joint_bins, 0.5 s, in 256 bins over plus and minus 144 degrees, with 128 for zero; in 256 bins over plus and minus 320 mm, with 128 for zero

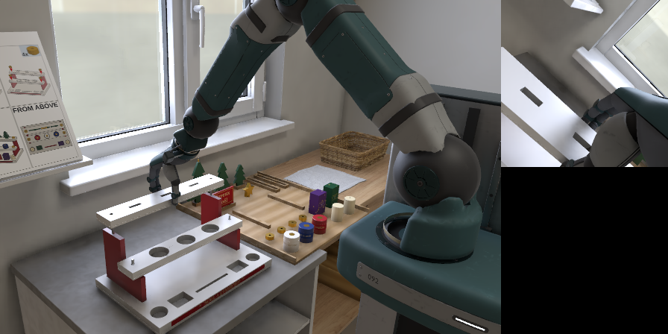R joints 89 40 102 1 0, 82 -608 995, 0 -1 -100, 1 -100 1, 52, tips 15 12 125, 21 79 126, 5 79 126. Torso joints 740. Base. Camera 673 192 1439, -70 -62 -35, -67 74 3

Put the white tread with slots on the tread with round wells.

128 128 128 127 128 100 128 128 128 128 128 128 128 128 128 128 128 128 128
